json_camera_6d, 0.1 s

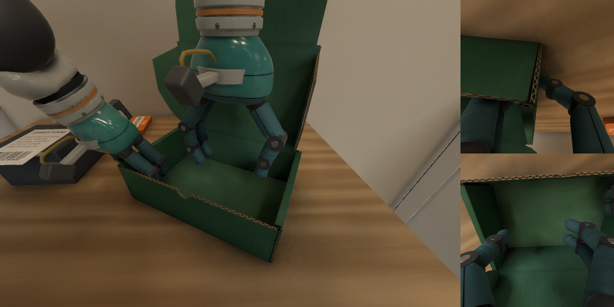R 1 7 251, 1 81 59, -90 -25 35, 73, tips 0 -46 146, 12 45 146, -12 45 146. L -147 37 327, 22 62 76, -90 -17 41, 4, tips 0 9 145, 12 -12 146, -12 -13 147. Base. Head 12 35. Camera 240, 0 -82 -57
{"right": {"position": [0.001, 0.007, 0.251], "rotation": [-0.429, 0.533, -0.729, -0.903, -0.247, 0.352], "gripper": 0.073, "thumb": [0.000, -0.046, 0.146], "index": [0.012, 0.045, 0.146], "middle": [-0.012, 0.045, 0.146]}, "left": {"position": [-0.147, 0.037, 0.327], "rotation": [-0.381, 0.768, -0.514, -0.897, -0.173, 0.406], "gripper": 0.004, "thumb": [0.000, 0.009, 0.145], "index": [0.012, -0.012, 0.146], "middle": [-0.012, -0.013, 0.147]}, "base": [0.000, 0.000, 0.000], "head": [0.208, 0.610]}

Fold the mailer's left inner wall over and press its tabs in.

{"right": {"position": [0.001, 0.008, 0.250], "rotation": [-0.430, 0.533, -0.729, -0.903, -0.247, 0.351], "gripper": 0.073, "thumb": [0.000, -0.046, 0.146], "index": [0.012, 0.045, 0.147], "middle": [-0.012, 0.045, 0.147]}, "left": {"position": [-0.146, 0.037, 0.326], "rotation": [-0.381, 0.769, -0.513, -0.897, -0.173, 0.406], "gripper": 0.000, "thumb": [0.000, -0.002, 0.141], "index": [0.012, -0.002, 0.142], "middle": [-0.012, -0.001, 0.142]}, "base": [0.006, 0.013, -0.038], "head": [0.208, 0.610]}
